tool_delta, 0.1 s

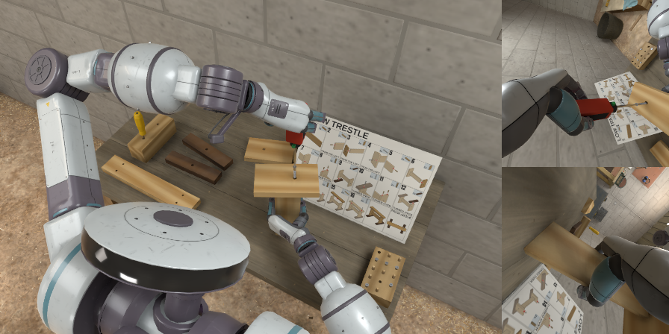R 70 1095 784, 23 1 97, -97 2 23, 24, tips 22 28 150, 30 80 151, 7 66 151. L 76 716 742, 27 70 66, -93 0 37, 35, tips 21 -30 153, 29 -85 154, 5 -85 154. Base. Camera 1222, -3 77 64, 100 4 0

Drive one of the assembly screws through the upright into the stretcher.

R500500500500499500485t504543486i499486497m500490496 L502500501500500500485t504450479i500534487m501518494 B500500500
